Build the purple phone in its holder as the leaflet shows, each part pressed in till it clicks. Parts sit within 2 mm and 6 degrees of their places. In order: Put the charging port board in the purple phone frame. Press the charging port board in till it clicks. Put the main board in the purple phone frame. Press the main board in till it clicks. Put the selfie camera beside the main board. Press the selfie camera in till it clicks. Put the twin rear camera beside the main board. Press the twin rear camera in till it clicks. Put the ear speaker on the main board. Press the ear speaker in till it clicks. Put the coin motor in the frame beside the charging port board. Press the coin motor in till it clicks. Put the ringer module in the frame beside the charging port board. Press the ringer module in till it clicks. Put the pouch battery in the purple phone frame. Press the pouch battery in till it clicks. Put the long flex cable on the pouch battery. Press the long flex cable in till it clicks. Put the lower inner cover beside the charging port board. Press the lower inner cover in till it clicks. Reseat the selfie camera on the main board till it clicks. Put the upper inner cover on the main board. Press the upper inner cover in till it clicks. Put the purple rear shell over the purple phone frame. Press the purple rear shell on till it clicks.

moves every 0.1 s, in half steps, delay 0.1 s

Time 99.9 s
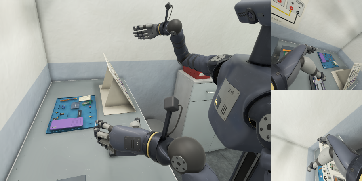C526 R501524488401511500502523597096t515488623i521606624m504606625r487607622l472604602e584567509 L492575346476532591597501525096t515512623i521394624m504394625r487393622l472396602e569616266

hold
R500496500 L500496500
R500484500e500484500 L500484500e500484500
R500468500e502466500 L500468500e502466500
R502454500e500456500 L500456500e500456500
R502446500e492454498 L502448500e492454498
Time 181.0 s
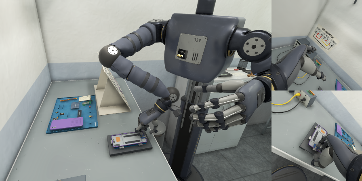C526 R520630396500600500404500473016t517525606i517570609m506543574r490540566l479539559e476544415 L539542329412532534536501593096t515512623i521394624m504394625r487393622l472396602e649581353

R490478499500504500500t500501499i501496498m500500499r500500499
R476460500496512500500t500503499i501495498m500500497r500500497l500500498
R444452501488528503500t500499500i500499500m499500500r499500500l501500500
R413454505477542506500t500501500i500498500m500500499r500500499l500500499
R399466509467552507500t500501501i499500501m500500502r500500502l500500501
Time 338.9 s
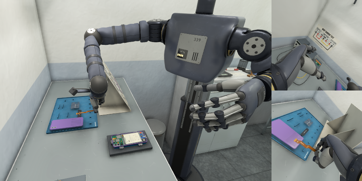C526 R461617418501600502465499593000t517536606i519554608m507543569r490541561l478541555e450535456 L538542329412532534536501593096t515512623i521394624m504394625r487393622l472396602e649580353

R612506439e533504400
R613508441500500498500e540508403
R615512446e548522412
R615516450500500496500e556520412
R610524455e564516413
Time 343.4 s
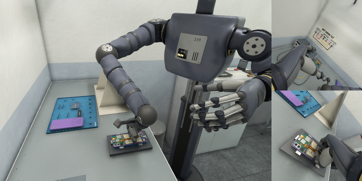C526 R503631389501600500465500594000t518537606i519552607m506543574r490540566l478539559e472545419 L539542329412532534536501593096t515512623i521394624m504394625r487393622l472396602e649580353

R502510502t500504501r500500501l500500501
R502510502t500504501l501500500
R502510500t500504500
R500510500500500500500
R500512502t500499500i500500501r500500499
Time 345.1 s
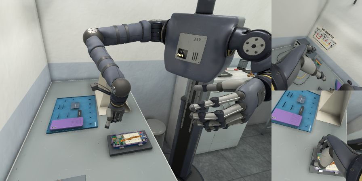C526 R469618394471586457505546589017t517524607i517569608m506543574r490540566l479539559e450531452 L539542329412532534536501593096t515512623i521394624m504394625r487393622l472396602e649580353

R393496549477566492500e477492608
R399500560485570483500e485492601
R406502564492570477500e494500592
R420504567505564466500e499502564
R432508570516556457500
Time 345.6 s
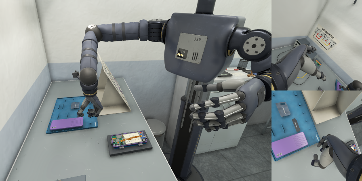C526 R442618411462588472563547561017t517524606i517569608m506543574r490540566l479539559e447531477 L539542329412532534536501593096t515512623i521394624m504394625r487393622l472396602e649580353

R442512573522550450500
R447516576525544446500
R455530580520538452500
R461544581515534463500
R475550560510524479500
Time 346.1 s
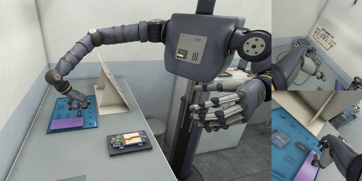C526 R430625433499600498594502533017t517524606i517569608m506543574r490540566l479539559e448539477 L538542329412532534536501593096t515512623i521394624m504394625r487393622l472396602e649581353

R487546529505512492500
R495528510
hold
hold
hold
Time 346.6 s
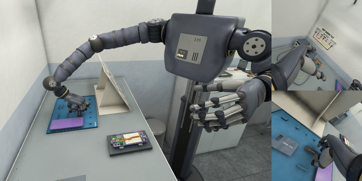C526 R428631437502600500596498528017t517524606i517569608m506543574r490540566l479539559e449544475 L539542329412532534536501593096t515512623i521394624m504394625r487393622l472396602e649581353

R499506506
R497514510
R497520512500502500500
R497522508
R500518504
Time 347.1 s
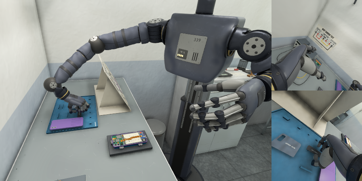C526 R428636440503600500596498527017t517524606i517569608m506543574r490540566l479539559e450546474 L539542329412532534536501593096t515512623i521394624m504394625r487393622l472396602e649581353

R500510502
R500504500
hold
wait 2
Rt501505500i501495500
hold
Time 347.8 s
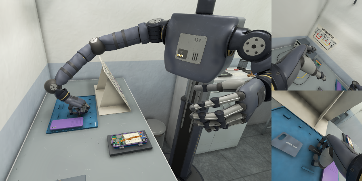C526 R428637440502600500596498527016t517525606i517569608m506543574r490540566l479539559e450547474 L539542329412532534536501593096t515512623i521394624m504394625r487393622l472396602e649581353

Ri500495500
Ri500495500
Rt500501500i500495500
Rt500502500i501495500
Rt500503500i501495500
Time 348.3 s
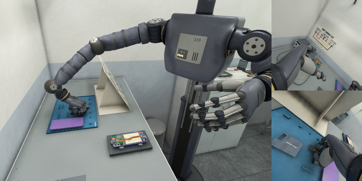C526 R428637440502600500596498527007t518530606i518561608m506543574r490540566l479539559e450547474 L539542329412532534536501593096t515512623i521394624m504394625r487393622l472396602e649581353

Ri500499500
Rt500501499i500498498m500500499r500500499l500500499
Ri500498498m500500498r500500498l500500498
Rt500502499i500496498m500500497r500500497
Rm500500497r500500497l500500498
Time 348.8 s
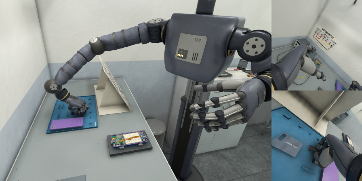C526 R428637440502600500596498527006t518531606i518560608m506543572r490540564l479539558e450547474 L539542329412532534536501593096t515512623i521394624m504394625r487393622l472396602e649581353

Rm500500497l500501498
hold
R500500500m500501498r500501498l500501498
R500496500
R500488500
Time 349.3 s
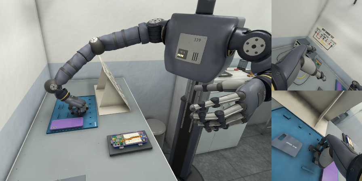C526 R428636440502600500596498527005t517531607i518560608m506544568r490541561l478540555e450546474 L539542329412532534536501593096t515512623i521394624m504394625r487393622l472396602e649581353

R500478500
R500474500
R500474500
R500482500
R502492500
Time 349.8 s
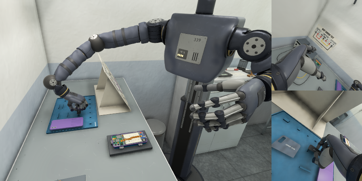C526 R428630440502600500596498527006t517531607i518560608m506544568r490541560l478540555e449543477 L539542329412532534536501593096t515512623i521394624m504394625r487393622l472396602e649581353

hold
R500500500
hold
R500488498
R501466492
R500444472498500504500
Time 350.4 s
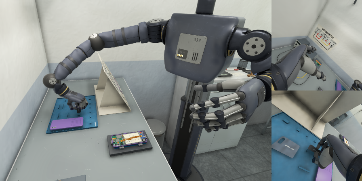C526 R428627439502600500596498527006t517531607i518560608m506544568r490541560l478540555e448541478 L538542329412532534536501593096t515512623i521394624m504394625r487393622l472396602e649581353

R501426444495500512500
R503420420490500523500
R508426402481502533500e494452505
R519436397475502538500e497454512
R529444396468504541500
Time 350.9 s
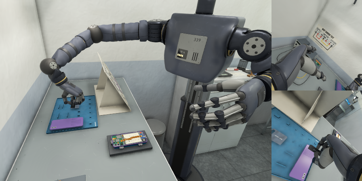C526 R429608416479597487594524525006t517531607i518560608m506544568r490541560l478540555e447529479 L539542329412532534536501593096t515512623i521394624m504394625r487393622l472396602e649580353

R541452397463506537500
R559462401464506527500
R578474410469504515500
R597488426476500502500
R609504445485496491500e500508478
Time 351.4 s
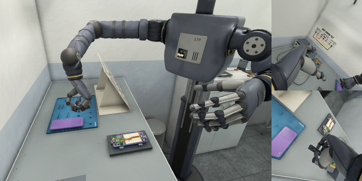C526 R446598390458583462587549510006t517531607i518560608m506544568r490541560l478540555e447526478 L539542329412532534536501593096t515512623i521394624m504394625r487393622l472396602e649580353

R617516466489496487500e500510476
R620524482495494484500e500512476
R619532494506492476500
R614536502518488471500
R614542508531486467500
